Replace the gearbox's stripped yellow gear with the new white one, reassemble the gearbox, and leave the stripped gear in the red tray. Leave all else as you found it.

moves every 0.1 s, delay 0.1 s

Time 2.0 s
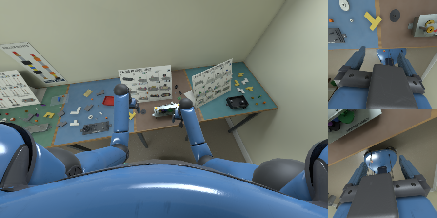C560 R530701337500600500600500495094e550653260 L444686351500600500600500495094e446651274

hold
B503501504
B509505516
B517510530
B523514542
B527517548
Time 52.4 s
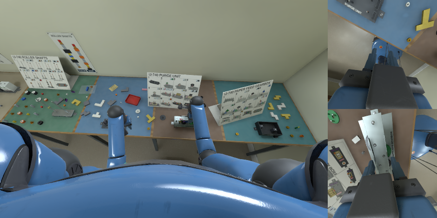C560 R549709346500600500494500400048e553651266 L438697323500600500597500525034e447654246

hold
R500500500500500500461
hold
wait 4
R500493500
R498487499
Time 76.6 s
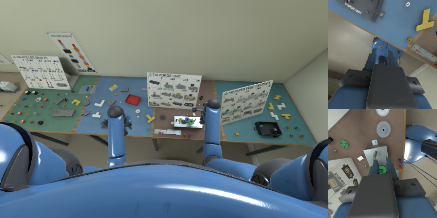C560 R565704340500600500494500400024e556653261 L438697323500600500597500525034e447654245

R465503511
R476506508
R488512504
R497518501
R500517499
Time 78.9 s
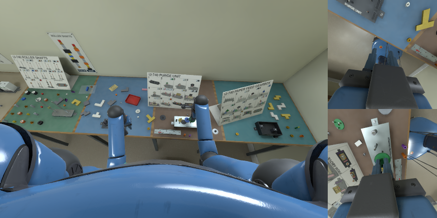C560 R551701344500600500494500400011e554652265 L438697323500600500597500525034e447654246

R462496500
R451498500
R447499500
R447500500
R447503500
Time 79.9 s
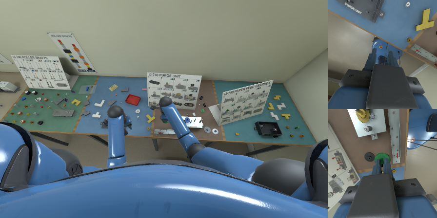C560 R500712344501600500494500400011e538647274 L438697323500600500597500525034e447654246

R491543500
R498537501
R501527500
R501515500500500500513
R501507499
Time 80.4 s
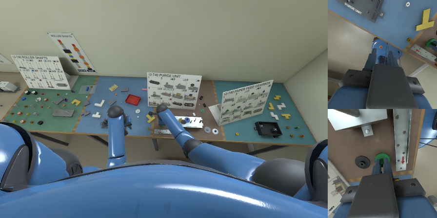C560 R498729344500600500494500400011e535645278 L438697323500600500597500525034e447654245

hold
hold
hold
hold
hold
hold
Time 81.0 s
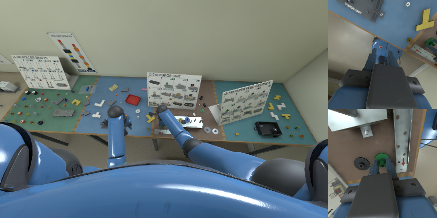C560 R498730344500600500494500400024e535645278 L438697323500600500597500525034e447654245

R500486500
R501471501
R505462501
R512458501
R524462501500500500500
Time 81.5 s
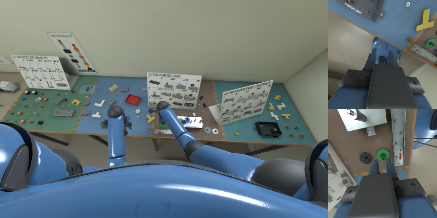C560 R500714345500600500494500400024e538647274 L438697323500600500597500525034e447654246

R535469503
R543480504
R547489505
R549495504
R549498504
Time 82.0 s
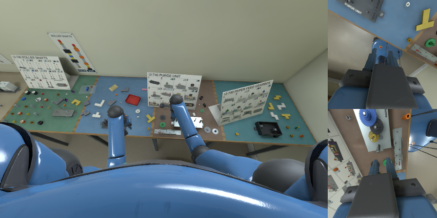C560 R524704347499600500494500400024e546650270 L438697323500600500597500525034e447654246

R549500504
R547500504
R537503503
R525507502
R513514501
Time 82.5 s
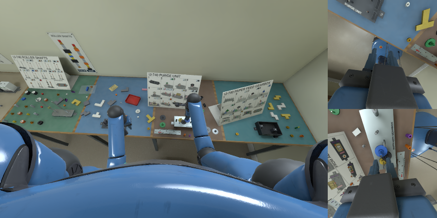C560 R545705348499600500494500400024e552651269 L438697323500600500597500525034e447654246

R504520500
R499518500
R499514500
R500507500
R500502500
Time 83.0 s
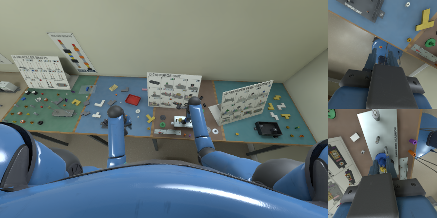C560 R547714348500600500494500400024e553651269 L438697323500600500597500525034e447654245

hold
R500499500500500500476
hold
hold
R500500500
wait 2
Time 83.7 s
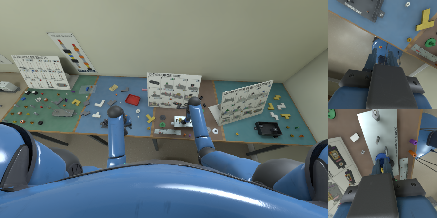C560 R547714349500600500494500400011e552651269 L438697323500600500597500525034e447654246

hold
hold
R500488500
R500476500
R500470500
R501471499
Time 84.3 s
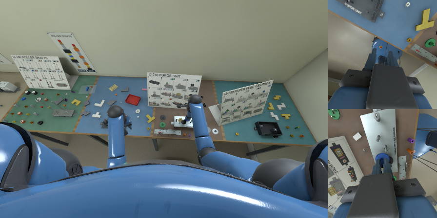C560 R547705349500600500494500400011e552651269 L438697323500600500597500525034e447654246

R511479495
R523489489
R536496482
R546499478
R550500476
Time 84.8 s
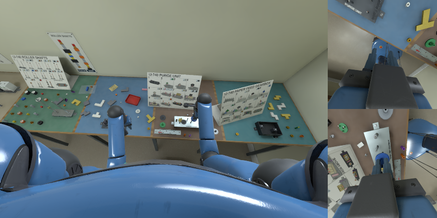C560 R562699341500600500494500400011e556652262 L438697323500600500597500525034e447654245

R550500476
R550501476
R550501476
R549503477
R549507477
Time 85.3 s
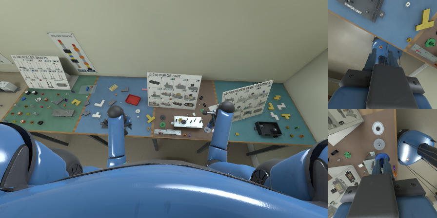C560 R589699328499600500494500400011e559653255 L438697323500600500597500525034e447654246

R547515477
R543524480
R533536485
R521545490
R511544496
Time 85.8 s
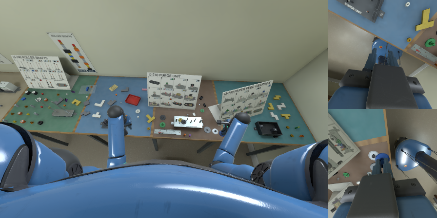C560 R609716318499600500494500400011e562653254 L438697323500600500597500525034e447654246

R503537500
R500526500
R499516500501500500513
R500507500
R500502500500500500500
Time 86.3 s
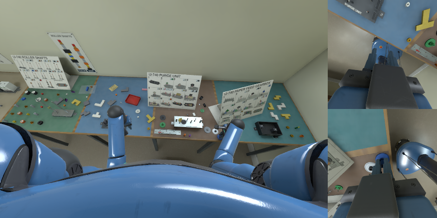C560 R610728318500600500494500400011e563653255 L438697323500600500597500525034e447654246

hold
hold
hold
hold
hold
R500488499
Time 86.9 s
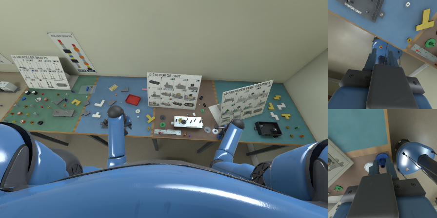C560 R610729318500600500494500400024e563653255 L438697323500600500597500525034e447654245

R499474500500500500506
R493464502
R486459505
R475463510
R464471514
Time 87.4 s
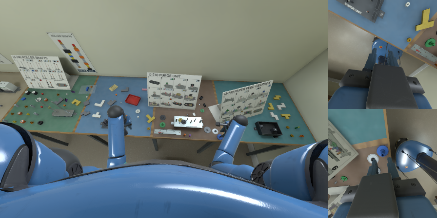C560 R607714319500600500494500400030e561654253 L438697323500600500597500525034e447654246

R456481516
R453489517
R452494518
R452498518
R452499519
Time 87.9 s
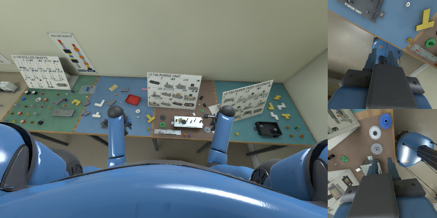C560 R581704329500600500494500400030e557654253 L438697323500600500597500525034e447654246

R452500519
R452500518
R451500518
R451500519
R454501518
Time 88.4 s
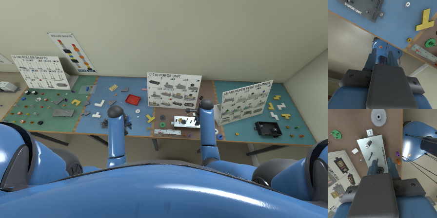C560 R554704339500600500494500400030e554653261 L438697323500600500597500525034e447654246

R463503514
R474508510
R487520505
R496531502
R500530500
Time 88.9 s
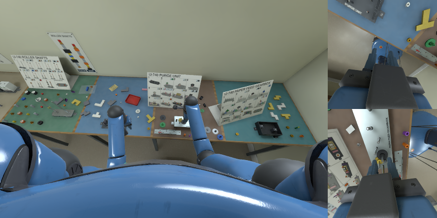C560 R540710345500600500494500400030e551651266 L438697323500600500597500525034e447654245

R501521500
R500511500
hold
R500500499
R500500499500500500470
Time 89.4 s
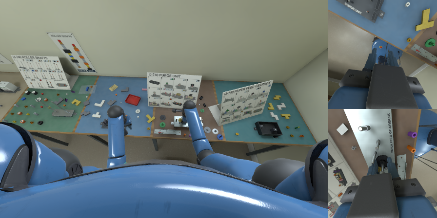C560 R540718345500600500494500400030e551651266 L438697323500600500597500525034e447654245

hold
hold
hold
hold
hold
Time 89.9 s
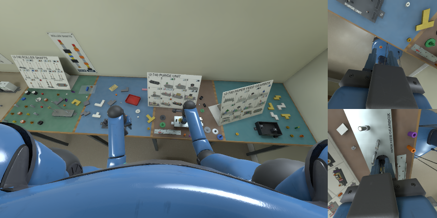C560 R540718345500600500494500400016e551651266 L438697323500600500597500525034e447654245

hold
hold
R501486500
R500472500
R500466500
R502467499
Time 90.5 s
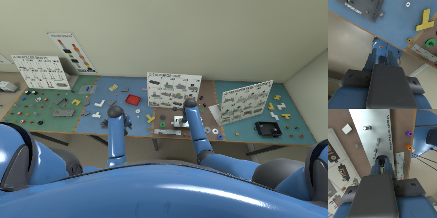C560 R540709345500600500494500400016e551652266 L438697323500600500597500525034e447654245

R509477496
R518489491
R530496485
R540499481
R544500479
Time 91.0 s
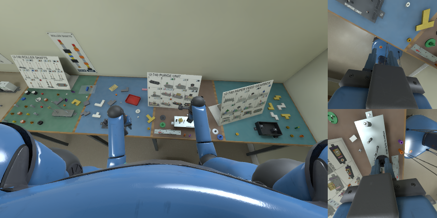C560 R553702339499600500494500400016e554653259 L438697323500600500597500525034e447654245

R545500479
R545501479
R544502479
R544505480
R543510480
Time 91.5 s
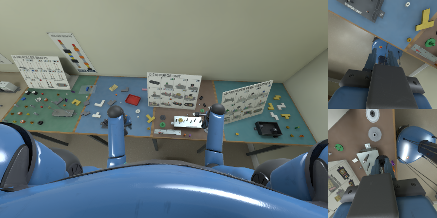C560 R577703327499600500494500400016e556654250 L438697323500600500597500525034e447654246

R540517481
R536525483
R527534488
R517541493
R508541497
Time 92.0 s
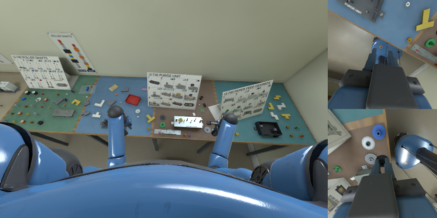C560 R594719319499600500494500400016e557654249 L438697323500600500597500525034e447654246

R502537499
R500526500
R499515500501500499514
R500506500
R500501500500500500500
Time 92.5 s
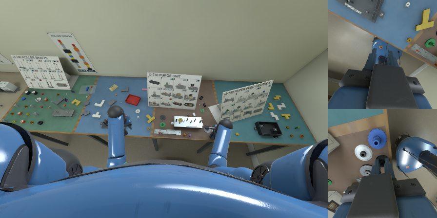C560 R595731318500600500494500400016e558654250 L438697323500600500597500525034e447654246

hold
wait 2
R500500500
hold
hold
R500482500
